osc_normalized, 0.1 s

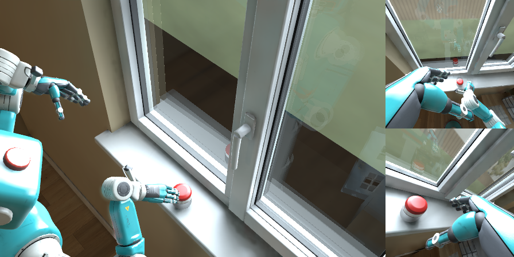R 365 -77 1370, 33 6 -94, 75 -63 22, 63, tips 10 -8 81, 14 70 82, 3 70 83, -8 70 80, -18 68 67. L 243 44 1709, 5 -74 -67, -92 -30 26, 63, tips 10 8 81, 14 -69 82, 3 -70 83, -8 -70 80, -19 -69 68. Camera 24 -555 2308, 46 48 -75, 73 -69 0

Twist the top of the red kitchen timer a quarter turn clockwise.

[-0.015, -0.003, 0.006, 0.005, -0.016, 0.000, -1.00, 0.000, 0.000, 0.000, 0.000, 0.000, 0.000, 0.000, 0.000, 0.000, 0.000, 0.000, 0.000, 0.000, 0.000, 0.000, 0.002, 0.002, -0.001, 0.000, 0.000, 0.000, -1.00, 0.000, 0.000, 0.000, 0.000, 0.000, 0.000, 0.000, 0.000, 0.000, 0.000, 0.000, 0.000, 0.000, 0.000, 0.000]
